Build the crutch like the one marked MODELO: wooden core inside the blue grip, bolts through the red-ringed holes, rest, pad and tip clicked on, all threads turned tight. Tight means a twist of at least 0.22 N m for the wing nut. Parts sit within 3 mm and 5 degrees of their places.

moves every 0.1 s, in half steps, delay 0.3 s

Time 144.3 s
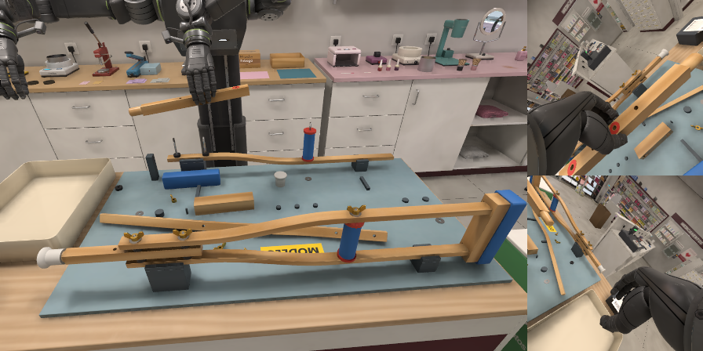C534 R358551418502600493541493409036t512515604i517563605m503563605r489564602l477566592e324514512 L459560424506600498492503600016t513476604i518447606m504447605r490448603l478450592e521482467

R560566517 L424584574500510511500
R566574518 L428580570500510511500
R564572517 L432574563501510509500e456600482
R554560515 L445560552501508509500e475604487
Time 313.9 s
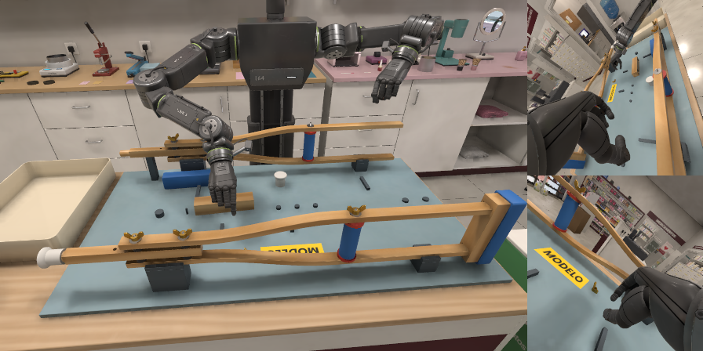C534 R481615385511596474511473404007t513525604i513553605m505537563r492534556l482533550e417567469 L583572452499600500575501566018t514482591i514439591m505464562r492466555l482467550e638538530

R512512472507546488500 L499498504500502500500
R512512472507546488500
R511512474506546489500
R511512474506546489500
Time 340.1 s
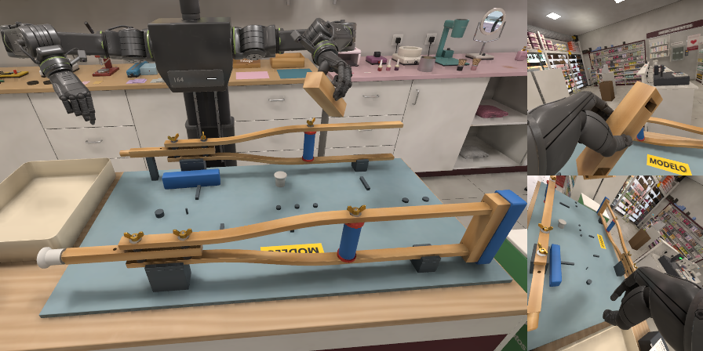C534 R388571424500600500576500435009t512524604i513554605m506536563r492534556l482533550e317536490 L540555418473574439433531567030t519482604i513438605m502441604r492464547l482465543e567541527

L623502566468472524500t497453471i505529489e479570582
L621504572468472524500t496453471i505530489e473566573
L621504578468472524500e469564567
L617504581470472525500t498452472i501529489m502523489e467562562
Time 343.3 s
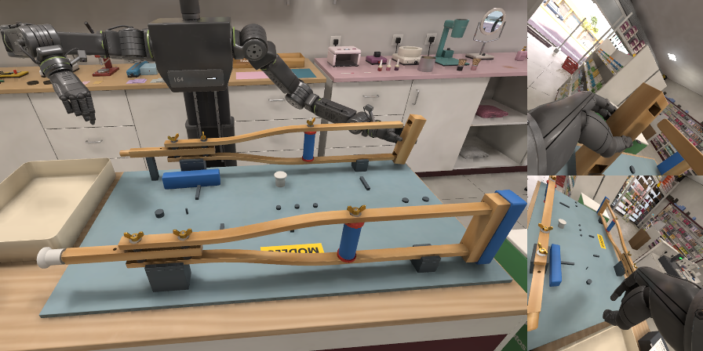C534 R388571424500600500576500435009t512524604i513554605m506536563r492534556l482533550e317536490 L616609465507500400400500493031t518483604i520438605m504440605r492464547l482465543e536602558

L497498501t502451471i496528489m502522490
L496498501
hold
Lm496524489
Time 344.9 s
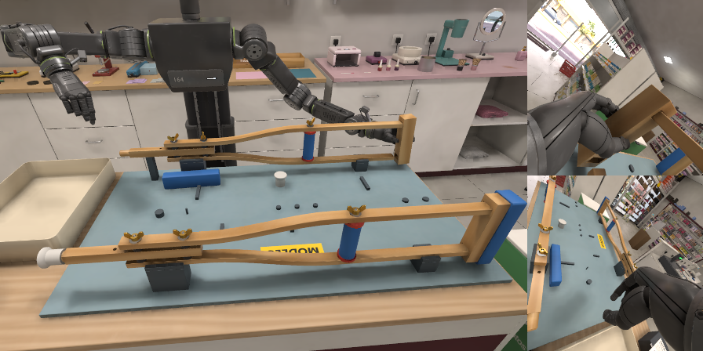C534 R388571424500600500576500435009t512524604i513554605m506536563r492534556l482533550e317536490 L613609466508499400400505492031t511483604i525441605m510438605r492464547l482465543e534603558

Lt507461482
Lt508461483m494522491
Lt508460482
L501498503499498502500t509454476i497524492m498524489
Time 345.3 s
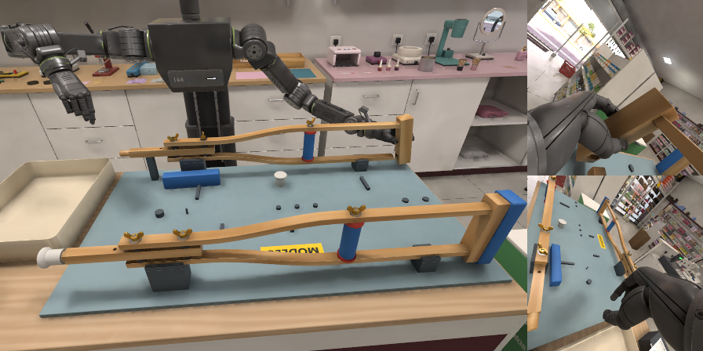C534 R388571424500600500576500435009t512524604i513554605m506536563r492534556l482533550e317536490 L613609466508499400400505492031t510483604i521440605m509438605r492464547l482465543e534602559

L501498503501498504500t509452472i497526490m498525488
L499496502499498508500t509451471m497526487e498502499
L499498502500500511500m495527487
L501498503500500511500e503496503
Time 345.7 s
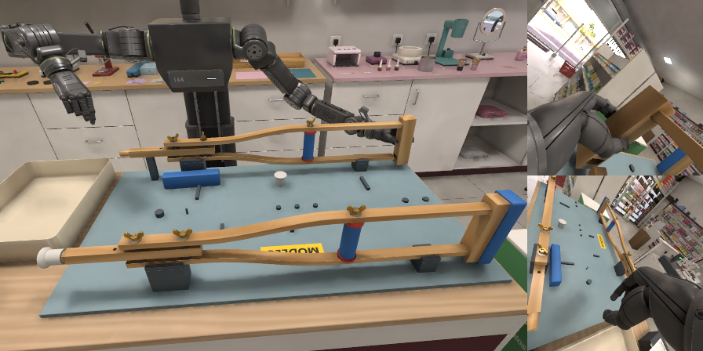C534 R388571424500600500576500435009t512524604i513554605m506536563r492534556l482533550e317536490 L613610466509499400400504491031t512483604i520439605m508439605r492464547l482465543e534603559

L503500503500498511500i498527489m499525488e502498501
L501496503498500510500e514484509
L499496502498500510500t506451471i501529489m502523490e534460523
L499496502498500510500i505531488m507520492e545444527
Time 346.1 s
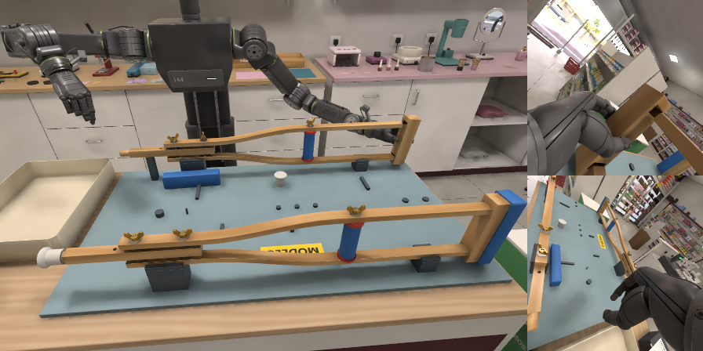C534 R388571424500600500576500435009t512524604i513554605m506536563r492534556l482533550e317536490 L613610466509500400400499491031t515483604i518439605m504440605r492464547l482465543e534603559

L499500504500498511500t504452471i504530488m506520491
L501500503500498513500t503451471i500529489m503522490
L501500503500498511500
L501498503499498508500t505452472i503530488m503523489
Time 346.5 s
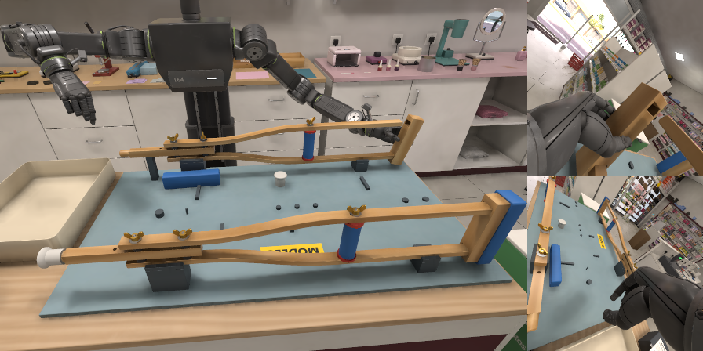C534 R388571424500600500576500435009t512524604i513554605m506536563r492534556l482533550e317536490 L614610466510500400401493490031t516483604i518438605m503440605r492464547l482465543e538598562

L499498502
L497496501499500502500
Lt505451472i497527490m500525488
Lt507452472i496525491m499526488
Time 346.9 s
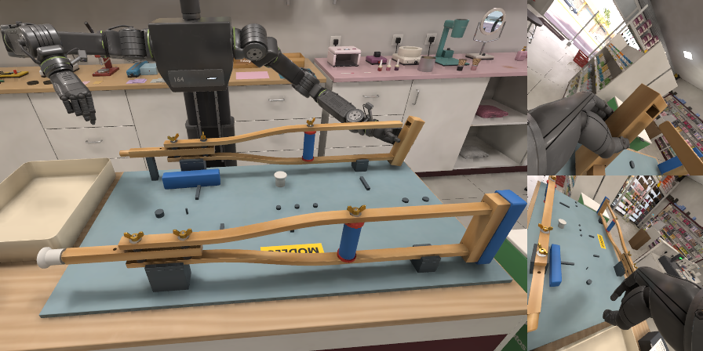C534 R388571424500600500576500435009t512524604i513554605m506536563r492534556l482533550e317536490 L614610466511500401401487489031t512482604i517439605m502439605r492464547l482465543e543591564

Lt509453473
Lt510452472i500528489
L497496503499500497500t510452473i497525490m499527487
L495494502498500493500t512454475i494521492
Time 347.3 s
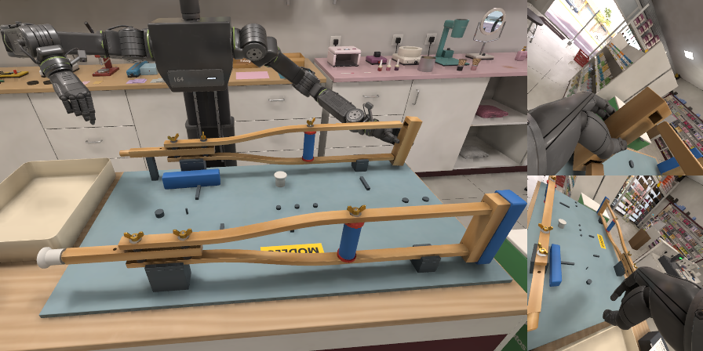C534 R388571424500600500576500435009t512524604i513554605m506536563r492534556l482533550e317536490 L614610466511500401401487489031t508482604i519439605m503438605r492464547l482465543e543591564

L491492501497500490500t514457479i492516495m498524490
L491492501496500488500t516459481m502523491
Lt513458480i496521493
Lm500523490
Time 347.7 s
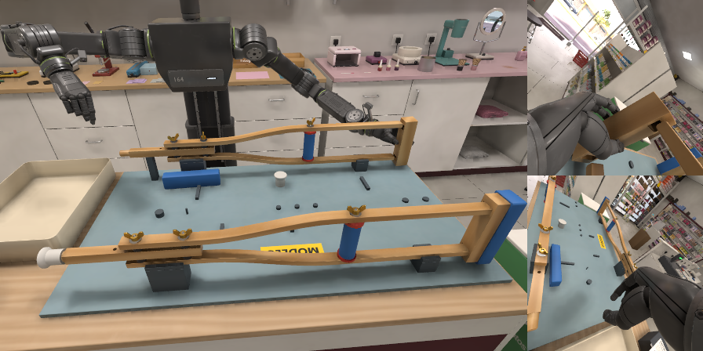C534 R388571424500600500576500435009t512524604i513554605m506536563r492534556l482533550e317536490 L614610466511500401401489489031t505482603i522441605m501438605r492464547l482465543e542592564

Lt508455477i496524492m500523490
Lt509453474i496526490m500525488
Lt509452472i496527490
hold
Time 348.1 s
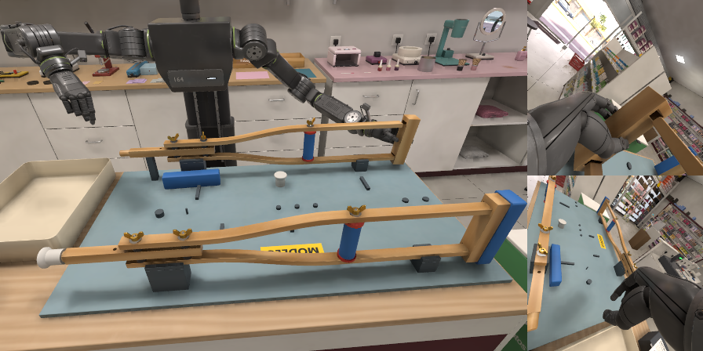C534 R388571424500600500576500435009t512524604i513554605m506536563r492534556l482533550e317536490 L613609466511498401401493489031t511483604i521439605m504438605r492464547l482465543e539597563

L497498501499500497500t510451471m506524489e504496501
L497498503498500495500e502498501
L497498503498500493500t508452473i490525490
L497500503497500490500t508455476i489523491m498524489
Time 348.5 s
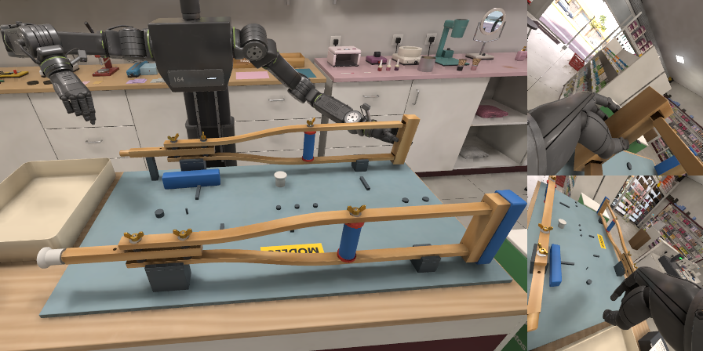C534 R388571424500600500576500435009t512524604i513554605m506536563r492534556l482533550e317536490 L613609466511498401401493489031t512483604i526440605m499439605r492464547l482465543e538597563

L497500501497500490500t509457479i491522492m497523490
L497498501
Lt509453474i495526490m500523490
Lt508452473i495527490
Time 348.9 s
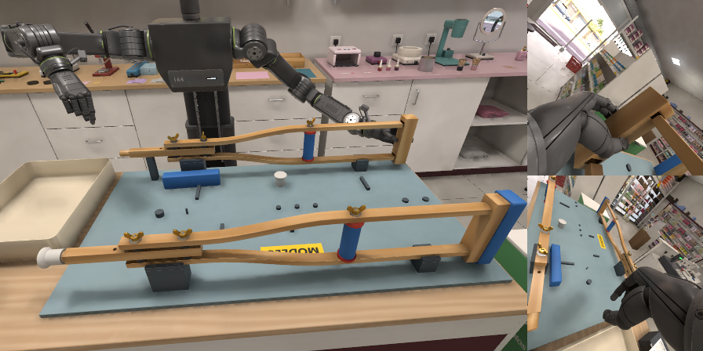C534 R388571424500600500576500435009t512524604i513554605m506536563r492534556l482533550e317536490 L613609466511496401401497489031t512483604i522439605m505439605r492464547l482465543e539596563

hold
hold
L499500502501502498500t507454475i491525490
L501504503501502496500t507455477m499522491
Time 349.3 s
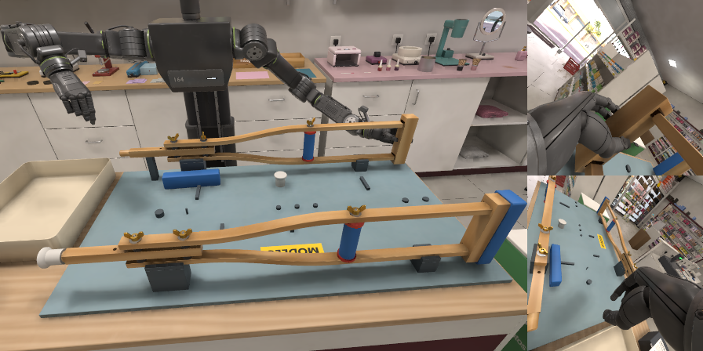C534 R388571424500600500576500435009t512524604i513554605m506536563r492534556l482533550e317536490 L612609466511495401401499490031t514483604i526440605m505439605r492464547l482465543e539596563

Lt508456478i491524491m499521491
L501502503501502498500
hold
Lt506454476i494526490
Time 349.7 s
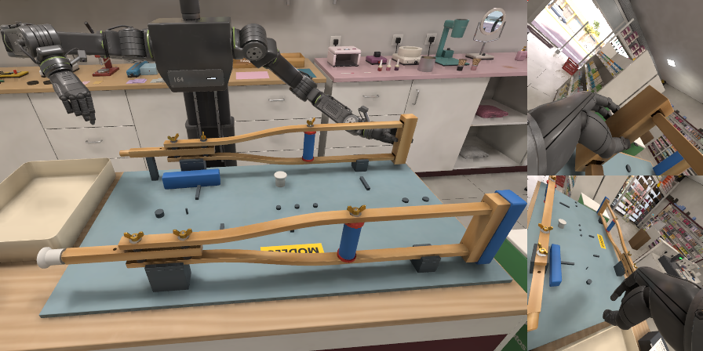C534 R388571424500600500576500435009t512524604i513554605m506536563r492534556l482533550e317536490 L613609466510495401400501490031t514483604i525440605m504439605r492464547l482465543e540595563

Lt506453475i494527490m501521491
hold
L497498501
L497498501499498496500t505454476i493527489e491512495
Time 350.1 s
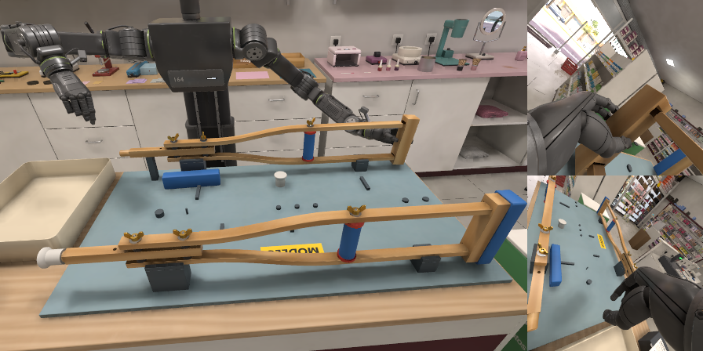C534 R388571424500600500576500435009t512524604i513554605m506536563r492534556l482533550e317536490 L613610466509496400400501491031t516483604i523439605m504440605r492464547l482465543e542594563

L497498501498498493500e490516492
L499500502499498491500t505456478i492526490m498520492
L499500502498498493500t507456479i490525490m498519492
Lt507458480i491524491e496508494
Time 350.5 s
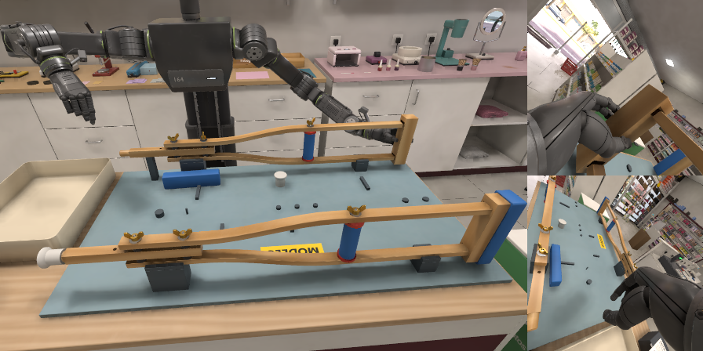C534 R388571424500600500576500435009t512524604i513554605m506536563r492534556l482533550e317536490 L613610466509495401400502491031t515484604i526440605m507440605r492464547l482465543e541594563

Li494524491
Lt505453475i497527490m499520491
Lt505451471i496529488m499522490
Lt505450471
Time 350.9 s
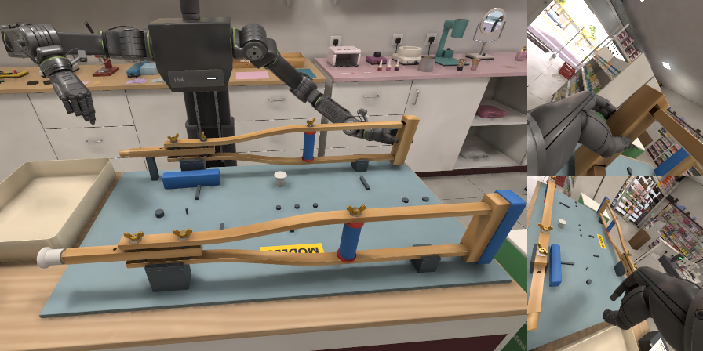C534 R388571424500600500576500435009t512524604i513554605m506536563r492534556l482533550e317536490 L613610466510494401401506490031t516484604i521439605m505440605r492464547l482465543e540596562

hold
L499496502501500498500t505451472i493529488
L497496501501500496500t505452474i493528489m497521491
Lt505454476i493527490m497520492
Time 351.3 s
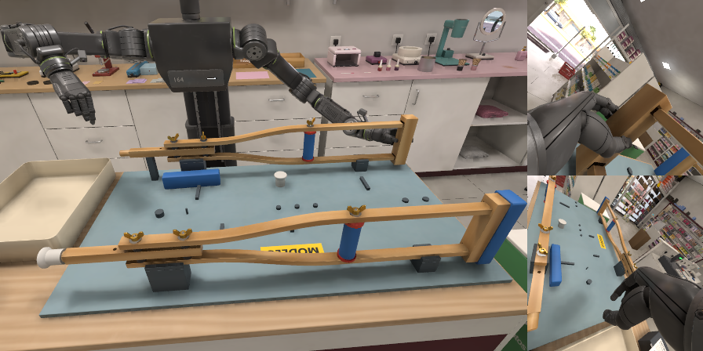C534 R388571424500600500576500435009t512524604i513554605m506536563r492534556l482533550e317536490 L613610466510494401401506490031t516484604i524440605m507440605r492464547l482465543e540596561

L497498503499500496500t505455477i498525491e496504499
L497498503t505451472i503526490m500522490e496506499
L495496502499500496500t504450471i502527490e496506499
Li501528489e496504499
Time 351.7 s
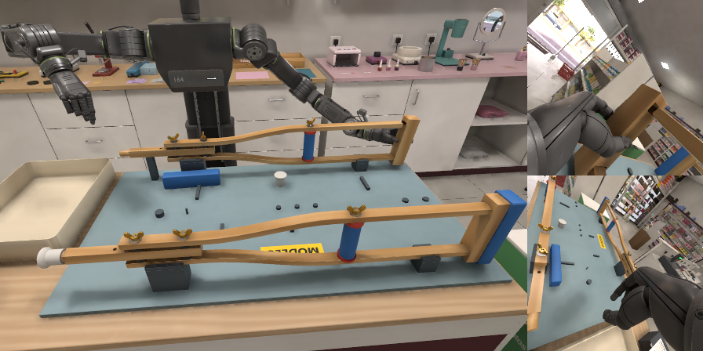C534 R388571424500600500576500435009t512524604i513554605m506536563r492534556l482533550e317536490 L613610466510495401401507490031t516483604i513439605m504441605r492464547l482465543e540596561

L495496502499500496500t502450470
hold
L495498502499502496500e499502497
hold
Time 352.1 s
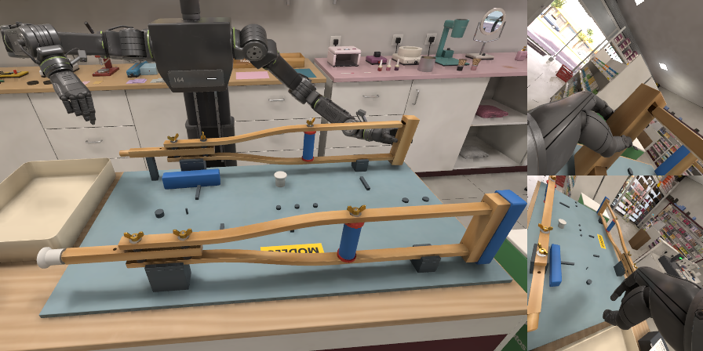C534 R388571424500600500576500435009t512524604i513554605m506536563r492534556l482533550e317536490 L612610466510495401401510490030t517483604i513439605m504441605r492464547l482465543e539597561

L497498501501500496500t502451471
L496498501
L493498502501500498500
L487498502t501451471
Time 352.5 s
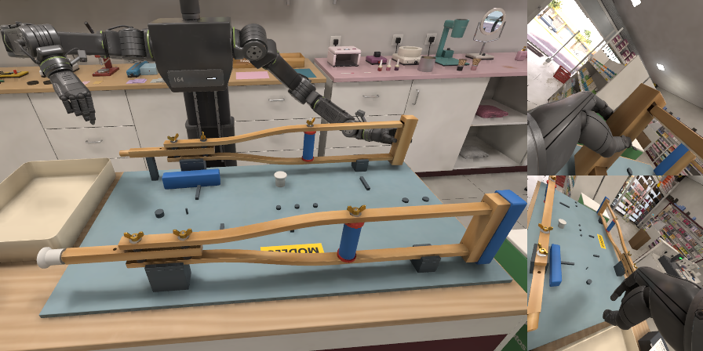C534 R388571424500600500576500435009t512524604i513554605m506536563r492534556l482533550e317536490 L612610466509494401401512490030t516483604i513439605m504441605r492464547l482465543e539597561

L480498501
L475498499
L474500501
L478502501t503451472m500524489e489506507
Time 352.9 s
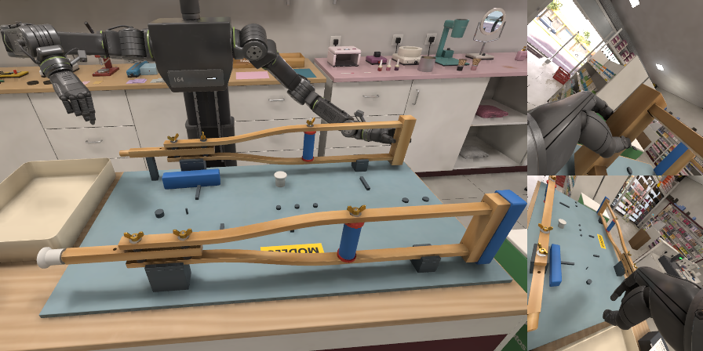C534 R388571424500600500576500435009t512524604i513554605m506536563r492534556l482533550e317536490 L610610466509495401401513490031t514483604i513439605m504440605r492464547l482465543e538598561

Le498500506
hold
L499504502500500500500i504530488m505524488
L499504502
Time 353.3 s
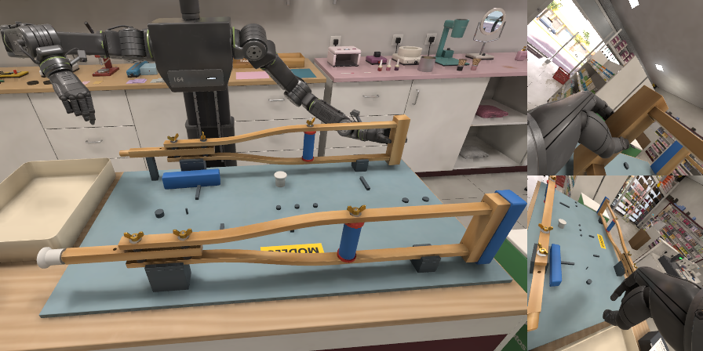C534 R388571424500600500576500435009t512524604i513554605m506536563r492534556l482533550e317536490 L607609466509494401401513490031t512483604i513439605m501440605r492464547l482465543e535600562

Lt502451472
L496502501i497527489
L489502500
L483502500t502452473m506523489
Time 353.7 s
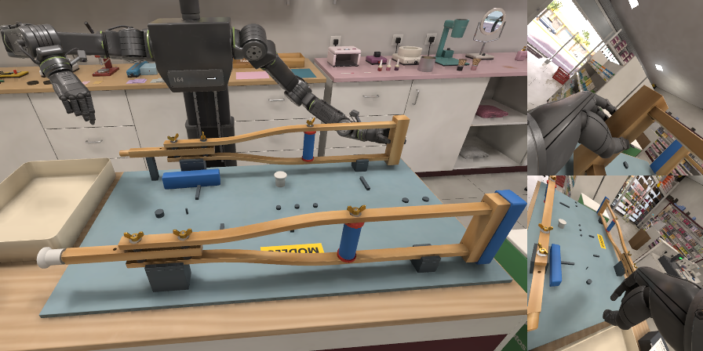C534 R388571424500600500576500435009t512524604i513554605m506536563r492534556l482533550e317536490 L607609466509494401401513490031t512483604i521439605m499441604r492464547l482465543e535600563

L477506500500502500500t504452473i503530488m507526488e491502507
L475504499e492500510
L471502498t502455474m500527488e496496511
L470502500t508454471i495531489m503527487e497498509
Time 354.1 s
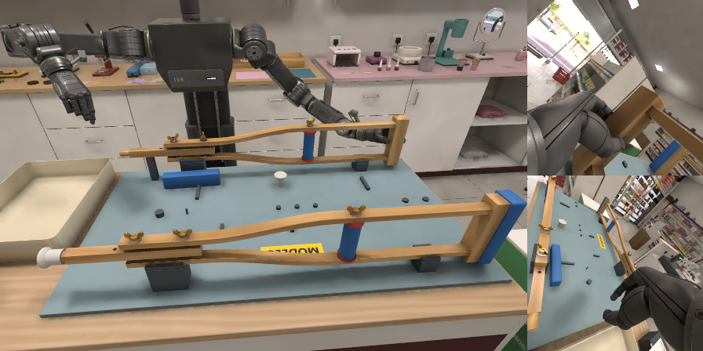C534 R388571424500600500576500435009t512524604i513554605m506536563r492534556l482533550e317536490 L605609466510494401401513490031t510481604i513437605m504438605r492464547l482465543e534601563

hold
hold
Lt508459474i499536489
hold
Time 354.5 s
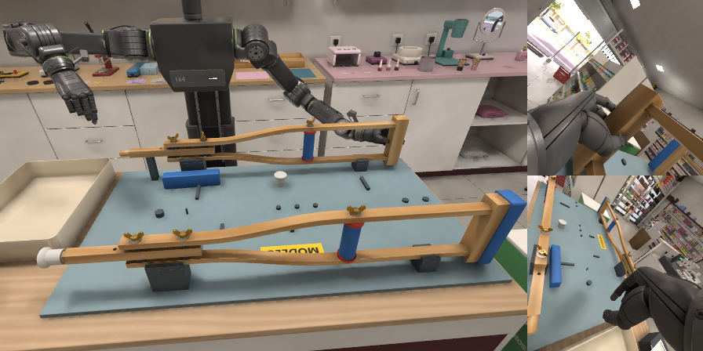C534 R389571424500600500576500435009t512524604i513554605m506536563r492534556l482533550e317536490 L604609466510493401401512490031t512476603i520432606m497434605r492464547l482465543e533601564

L481500499
hold
L479494499
L482494498
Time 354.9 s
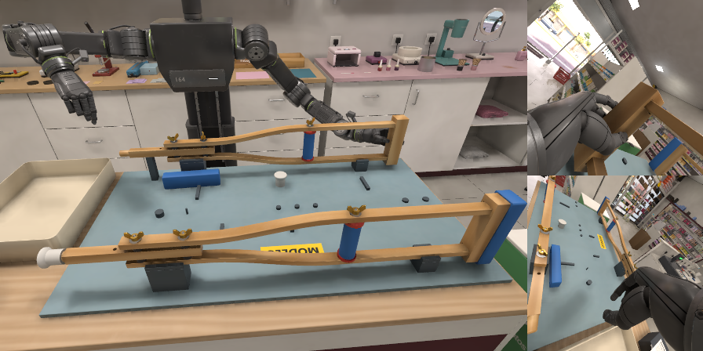C534 R389571424500600500576500435009t512524604i513554605m506536563r492534556l482533550e317536490 L604610466510493401401513489031t516475603i528430606m497433605r492464547l482465543e533601564

L492494499
L502494501
L508494501e521486495
L512496502t504458472i489535489e517490494
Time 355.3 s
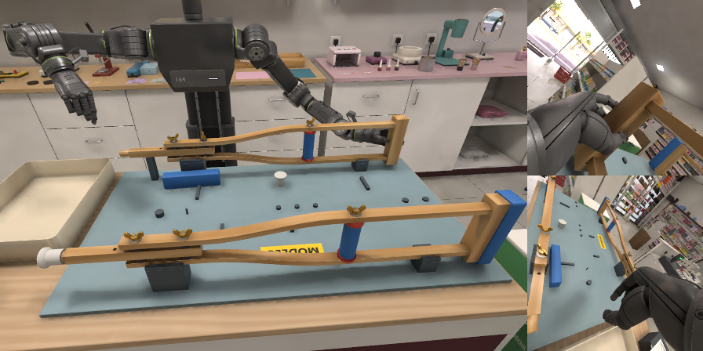C534 R389571424500600500576500435009t512524604i513554605m506536563r492534556l482533550e317536491 L604610465510494401401512489031t516475603i528430606m498433605r492464547l482465543e532601564

L512496502i489533490m506528488e513494494
L509498503i489530491m506525489e510494495
hold
L504498501
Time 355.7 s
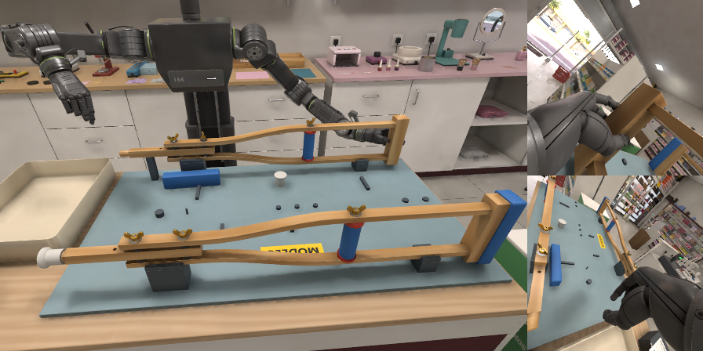C534 R388571424500600500576500435009t512524604i513554605m506536563r492534556l482533550e316536491 L605610465509494401401512491031t516480604i529435605m498438605r492464547l482465543e535600563

Lt505452470i493528491m505523490
hold
hold
Lt503461481i495521495m502518493
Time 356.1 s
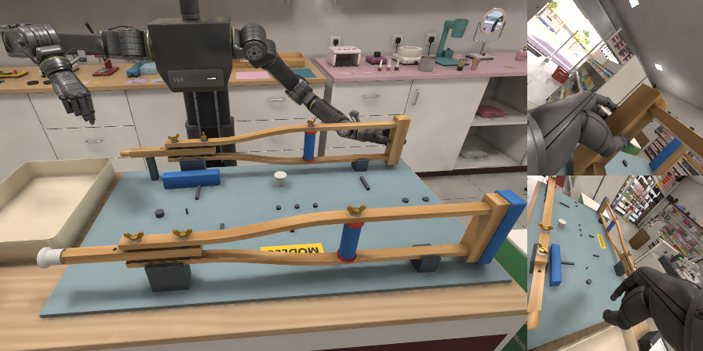C534 R388571424500600500576500435009t512524604i513554605m506536563r492534556l482533550e317536490 L606610465508494401401513491031t515480604i525435606m500438605r492464547l482465543e536599563

Lt500485496i499507499m500507498
Lt500501500i501499500m499500500
Lt500501500i501498500m499499500
Lt500500499i500498500m499498500
Lt500500499i500497500m500497500
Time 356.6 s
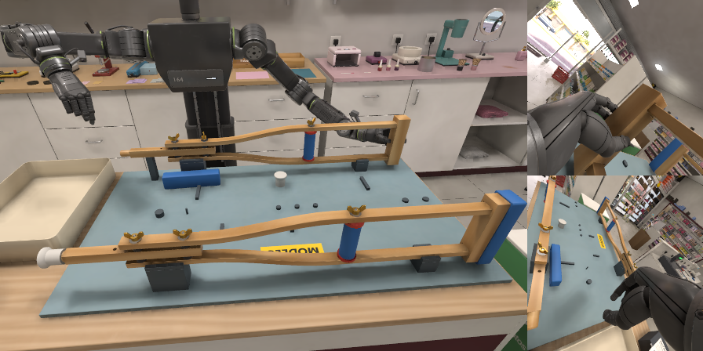C534 R388571424500600500576500435009t512524604i513554605m506536563r492534556l482533550e317536490 L606609465508494401401513491033t515482604i523435606m502438605r492464547l482465543e536599563

Lt500504500i500495500m500494500r500501501l500501501
Lt499511500i498491500m502489500r500502503l500500502
Li497495500m503492500r500501505l500501503
Lt499505501i497499500m503497500l501503504
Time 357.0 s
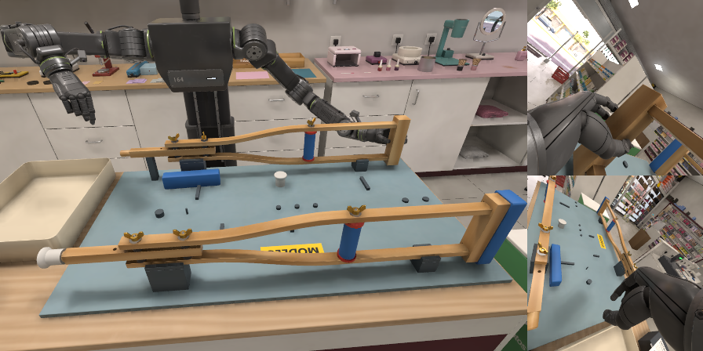C534 R388571424500600500576500435009t512524604i513554605m506536563r492534556l482533550e317536490 L607609465508494401401513491039t515485604i524432606m501435605r492464547l482465543e536599563

L499500504i498502500m502501500r500500502l501502504
L498500510t499498501i499502500m501502500r500500502l500500502
L498500518t499498500l500500502
L497500533r500500502
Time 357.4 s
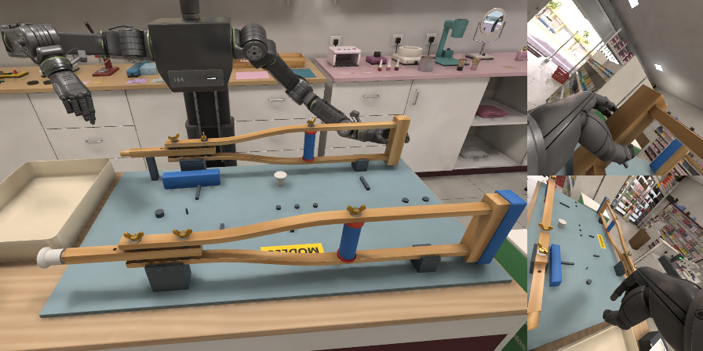C534 R388571424500600500576500435009t512524604i513554605m506536563r492534556l482533550e317536490 L607609465509494401401513491056t513495604i521427606m504427605r492466552l482467547e536599563

L495500543r500500502
L494502551l500500501
L493502549
L496500535
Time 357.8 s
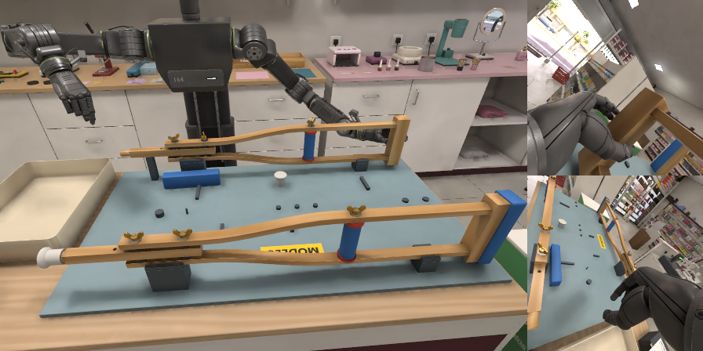C534 R388571424500600500576500435009t512524604i513554605m506536563r492534556l482533550e317536490 L606610469509494401401513491052t512493605i520428606m505428605r492466554l482467549e536598565

hold
hold
hold
hold
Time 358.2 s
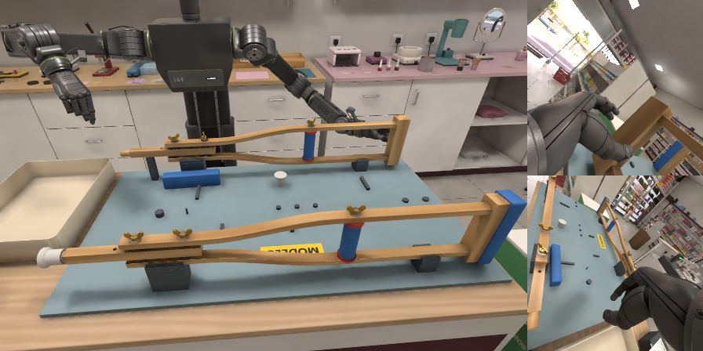C534 R388571424500600500576500435009t512524604i513554605m506536563r492534556l482533550e317536490 L606610476509494401401513491052t512493605i520428606m505428605r492466555l482467550e535594571

hold
Rt504502501i500503500
Rt523512498i499516501m499501512r500500504l500500501
Rt539527488i503545493m497525538r499508529l500500514
Rt538541474i506554483m497569537r495543545l494518534
Rt518547464i507543479m497585512r494580526l486554530
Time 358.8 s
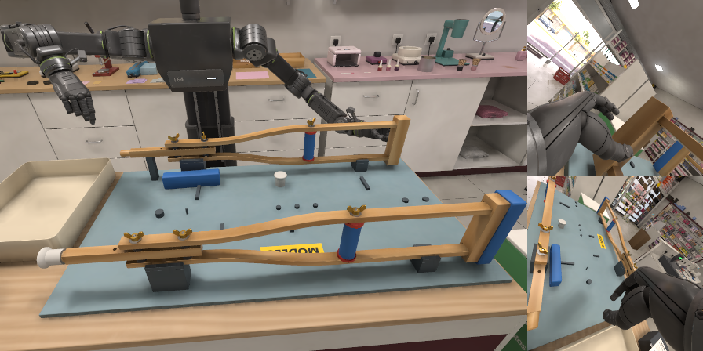C534 R388571424500600500576500435009t513524604i513555605m506536563r492534556l482533550e317536490 L606610476508494401401513491052t512493605i520428606m505428605r492466555l482467550e535594571

Rt496540468i508525481m501564488r495575501l483564510
Rt489525479l488551488
Rt495509491i502502499m502506495l496522487
Rt498496503i495481516m500483510r501495503l499506495
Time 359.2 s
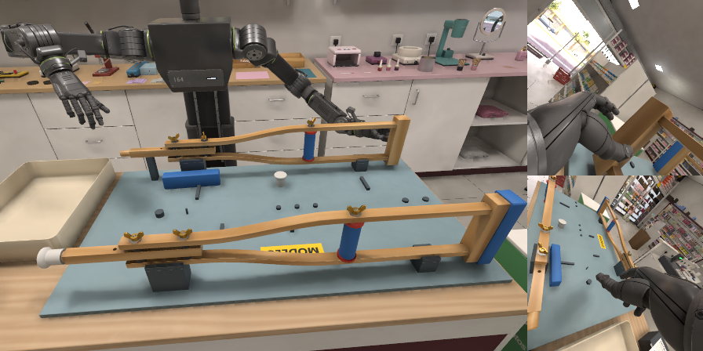C534 R388571424500600500576500435027t558563582i518609592m502597605r488573602l477551584e317536490 L606610476508494401401513491052t512493605i520428606m505428605r492466555l482467550e535594571

Rt496482511i491454525m499443513r502459513l502487508
Rt486470512i493433519m501420485r505426495l509451510
Rt476463503i498442506m502436462r505431467l515435485
Rt476468495i500467498m503470460r503461456l513450469
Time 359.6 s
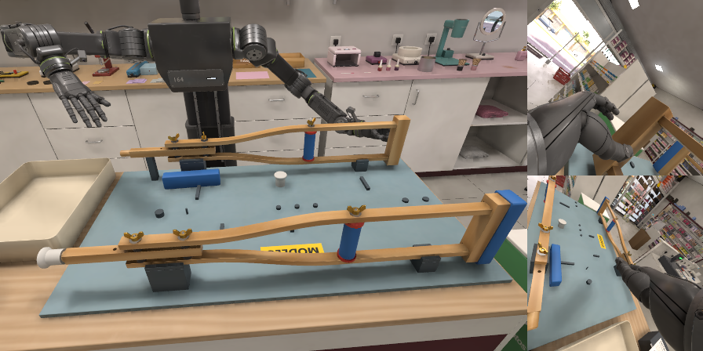C534 R388571424500600500576500435019t549585563i521615588m504620594r486615589l465601574e317536490 L606610476508494401401513491052t512493605i520428606m505428605r492466555l482467550e535594571

Rt483478495l509480468
Rt492491497i500496499m500499494
Rt496496498i501496499r501500497l501500494
R509506503503498499500t498498499
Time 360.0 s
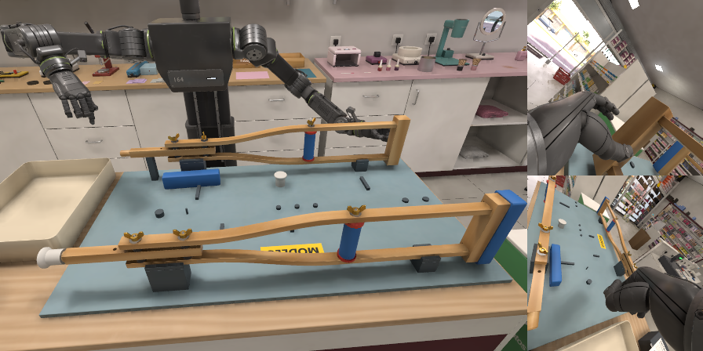C534 R388571424500600500576500435000t527548571i514546606m505538569r491535567l478535566e317536490 L606610476508494401401513491052t512493605i520428606m505428605r492466555l482467550e535594571

R526520505506494500500i500497499r500500499
R553540507513488500500i500498499
R576558508517482500500
R597572510522478499500i500499500
